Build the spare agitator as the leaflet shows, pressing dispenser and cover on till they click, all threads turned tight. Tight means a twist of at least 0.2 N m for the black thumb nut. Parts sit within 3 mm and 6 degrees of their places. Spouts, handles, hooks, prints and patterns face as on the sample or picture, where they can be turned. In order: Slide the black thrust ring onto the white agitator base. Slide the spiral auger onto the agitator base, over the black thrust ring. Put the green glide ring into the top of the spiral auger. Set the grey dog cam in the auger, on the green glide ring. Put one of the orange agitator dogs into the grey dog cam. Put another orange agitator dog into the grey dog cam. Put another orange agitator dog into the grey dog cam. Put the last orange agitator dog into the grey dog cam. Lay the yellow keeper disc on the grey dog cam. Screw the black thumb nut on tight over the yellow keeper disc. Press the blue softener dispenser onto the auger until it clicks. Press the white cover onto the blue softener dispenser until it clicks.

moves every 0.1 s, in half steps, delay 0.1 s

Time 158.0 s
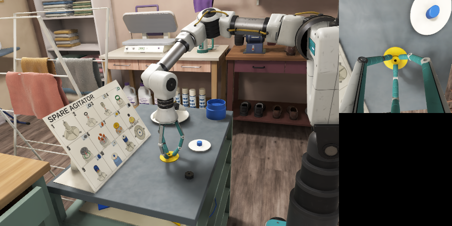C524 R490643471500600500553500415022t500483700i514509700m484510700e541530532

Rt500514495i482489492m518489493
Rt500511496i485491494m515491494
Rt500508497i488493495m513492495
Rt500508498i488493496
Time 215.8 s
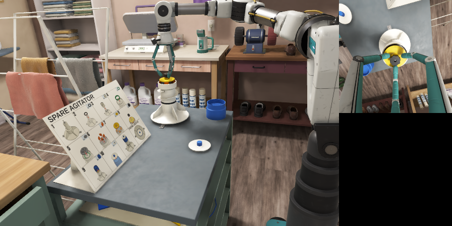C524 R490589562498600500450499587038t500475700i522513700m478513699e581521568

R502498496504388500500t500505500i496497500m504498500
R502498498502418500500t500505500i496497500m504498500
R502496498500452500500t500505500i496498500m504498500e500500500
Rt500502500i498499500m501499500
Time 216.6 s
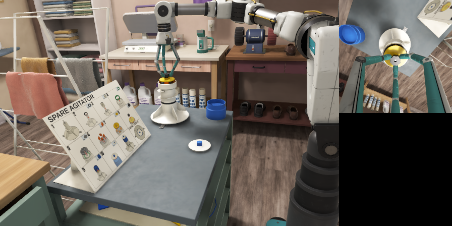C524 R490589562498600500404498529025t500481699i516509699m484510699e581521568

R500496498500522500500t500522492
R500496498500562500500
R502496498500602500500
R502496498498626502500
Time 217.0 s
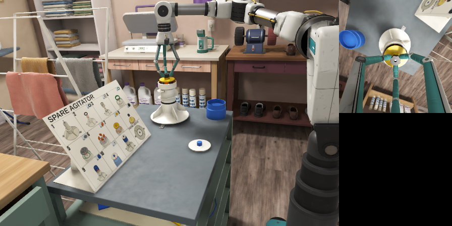C524 R490589562498600500415498552025t500481699i517509699m484510699e581521568

R502496498498634502500e500492500
R502496498498636502500
R500496498498636500500
R500496496498636500500
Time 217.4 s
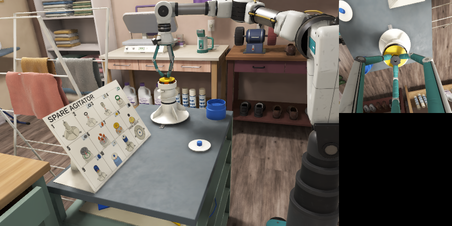C524 R491589562498600501473499596025t500481699i516509699m484510699e581520568

R500496498498636502500
R502496498498634502500
R502496498498634502500e502496500
R502496498498636502500
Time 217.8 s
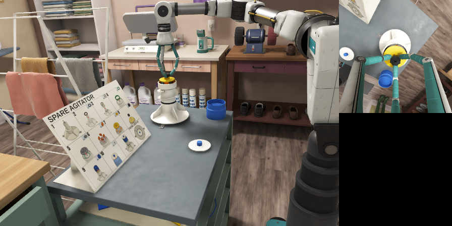C524 R490589562498600501546500589025t500481699i516509699m484510699e581520568

R500496498498636502500
R500496496498636502500
R500496498496636502500e498494496
R502494498496636502500
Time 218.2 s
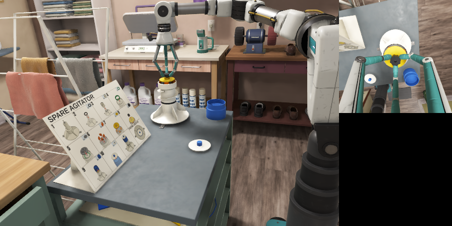C524 R490589562498600501591501542025t500481699i516509699m484510699e581519568

R502494498498636502500
R502494498498636502500
R502494496498636502500
R500494496498636502500
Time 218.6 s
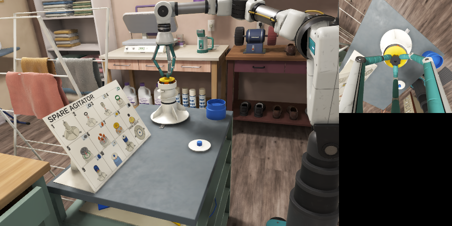C524 R491589562498600501592502460025t500481699i516510699m484510699e582517567

R500494498498622502500e496490496
R500494498498598500500
R502494498498574502500
R502496498500560502500t500521493i471484487m526482488
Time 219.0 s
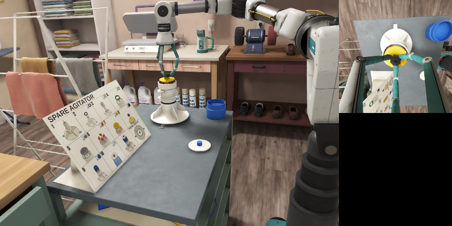C524 R490589562498600500557501418025t500481699i517509699m484511699e582516567

R502494498500556502500
R502494498500554500500
R500494498500554500500
R500494498500554500500
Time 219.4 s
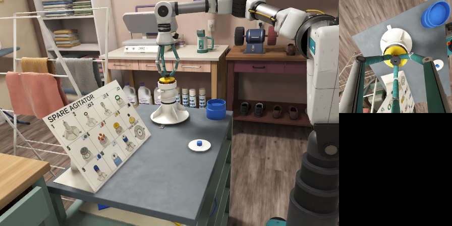C524 R490589562498600501525501403025t500481699i517509699m484511699e582515567

R502494498500556502500
R502494498500556502500
R502494498500554502500i470486487m524480488
R502494498498554500500
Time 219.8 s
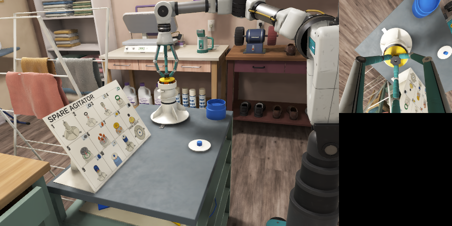C524 R490589562498600501498501400025t500481699i517508699m485512699e582515567

R500494496498554500500i469488487m523478488
R500494498500554500500
R502494496500554500500i468490487m522476488
R502494496500556502500
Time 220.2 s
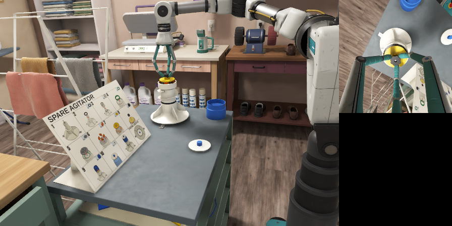C524 R490589562499600501466500406025t500481699i518507699m486512699e581515567

R502494498500550502500i467491487m521475488e498494498
R502494498500538502500
R500494498500528500500i466493487m521474488
R500494498500522500500
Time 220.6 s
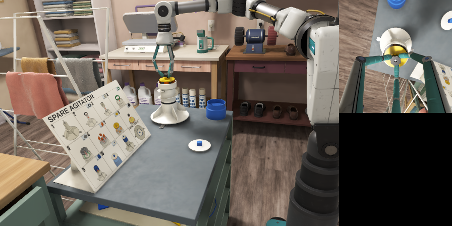C524 R490589562498600501446499416025t500481699i518506699m486512699e582514566

R502494498500520500500m520473488
R502494496500520500500
R502494496500520500500i465493486
R502494496500520500500
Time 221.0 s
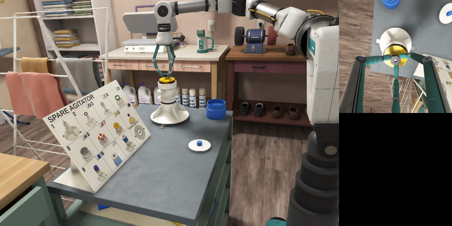C524 R490589562498600501437499422025t500481699i518507699m486511699e582514566

R502496496500498500500
Ri465494486m520473488
hold
hold
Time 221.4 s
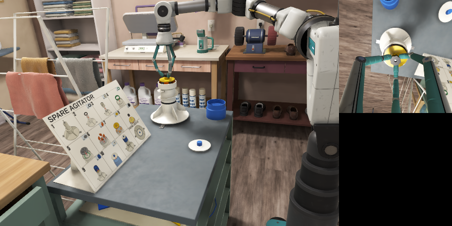C524 R490589562498600500437499422025t500481699i517508699m485510699e582514566

hold
R502496498t500515495i477492491m517484492
Rt500504499i493499498m504494498
Rt500499500i500501500m499500500
Rt500499500i500501500m498500500
Rt500498500i500501500m498500500
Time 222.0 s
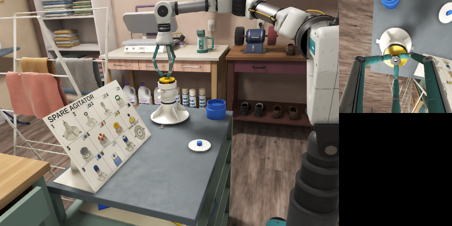C524 R490589562498600500437499422029t500479699i519509699m484513699e582514566

Rt500498500i501502500m498499500
Rt500495500i504504500m495501500
hold
Rm496501500
hold
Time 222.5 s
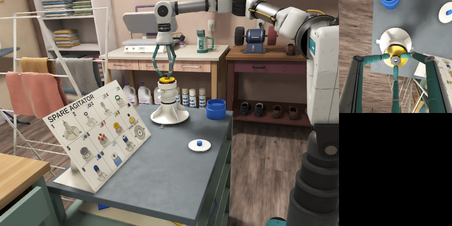C524 R491589562498600500437499422038t500475699i523512699m479513699e582514566

Ri500501500
Rt500499500
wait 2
R502494496
R502488496
R502480496
R502468496
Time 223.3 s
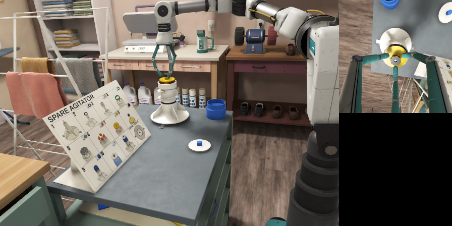C524 R491589562498600500437499422041t500473699i523513699m477514699e582514566

R500460498
R500462498
R502468498
hold
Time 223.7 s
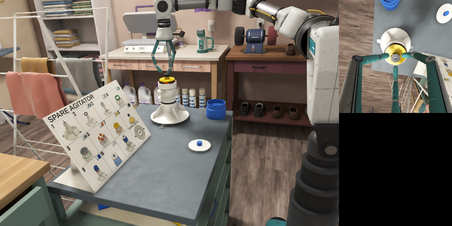C524 R490583562498600500437499422041t500473699i523513699m477514699e582511566

R502488496
hold
hold
hold
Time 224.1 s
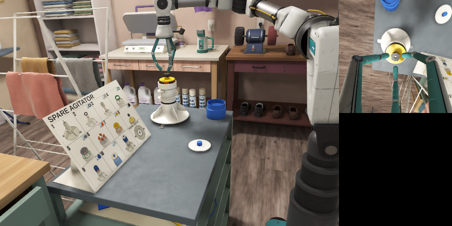C524 R491581562498600500437499422041t500473699i523513699m477514699e582511565

hold
hold
hold
R502500496
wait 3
R502496498t500499500i501501500m498501500
R510494497t500496500i503502500m496502500
R524490496
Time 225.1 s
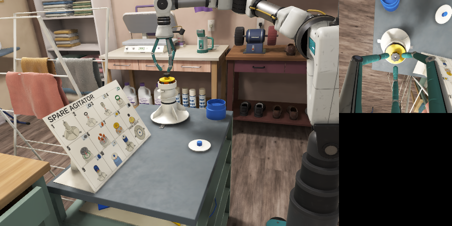C524 R491582562498600500437499422042t500473699i524513699m477514699e582511566

R548486495t500493500i506503500m494503500
R574484495t500497500i503502500m497501500
R605492493t500493500i507504500m494503500
R625504492t500497500i503502500m497502500e612516541
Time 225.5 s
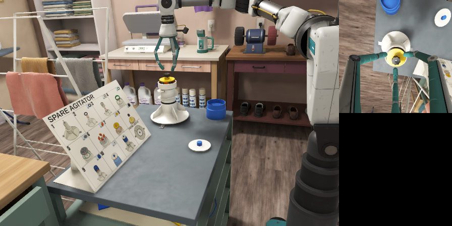C524 R496580562498600501437499422055t500466699i529517699m471517699e588511568

R633526491t500493500i507504500m493504500e618526540
R633546491t500497500i502501500m497502500
R623570490t500493500i506504500m494504500
R615588492498498496500t500489500i509505500m491505500
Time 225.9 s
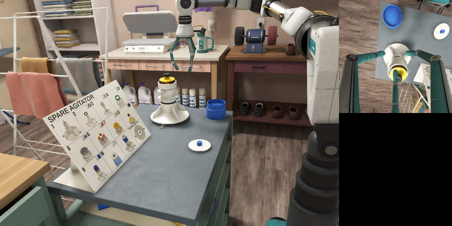C524 R519585561498600501437499422068t500459699i535520699m465520699e611516576

R603602491t500485500i514508500m487508500
R595610492t500484500i514508500m486508500
R587614492500500498500
R583612493i505503500
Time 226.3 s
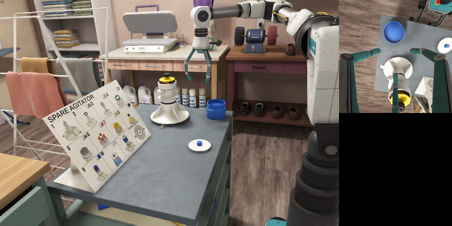C524 R536601560499600500438500422104t500441699i550529700m450529699e625527579

R573600493
R563582494
R546560495
R530538496
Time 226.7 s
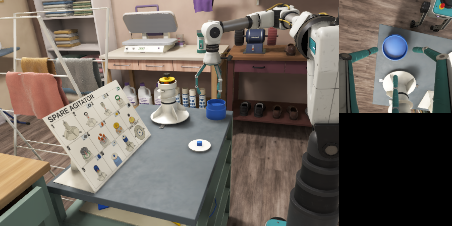C524 R546616560499600500438500422110t500438699i553531700m447530699e633533579

R518520497
hold
hold
hold
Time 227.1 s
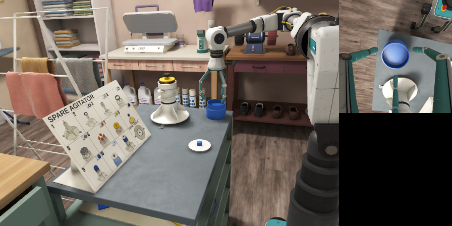C524 R550622559499600500438500422110t500438699i553531700m447530699e637536578

R500498498
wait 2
R500504498
R500512498
R500526498
R500536498
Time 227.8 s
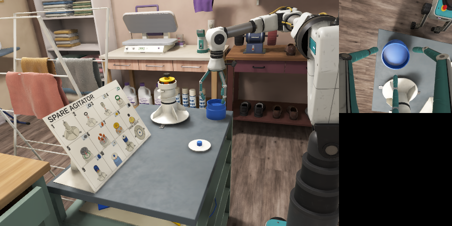C524 R550623559500600500438500422110t500438699i553531700m447530699e636536579

R502540496
R502536496500500500500
R502528496
R500518498
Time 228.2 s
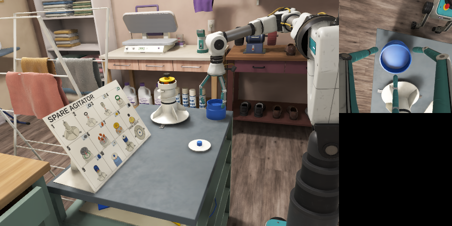C524 R550629559500600500437500422110t500438699i553531700m447530699e635537579

hold
hold
hold
Rt500504500i498499500m503498500
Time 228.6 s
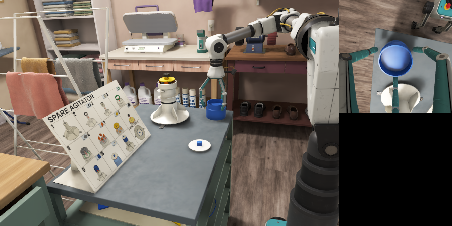C524 R550631559500600500438500422110t500438699i553531700m447530699e635537579

Rt500506500i496498500m505497500
Rt500506500
Rt500506500i496498500m505497500
Rt500506500i496497500m505497500
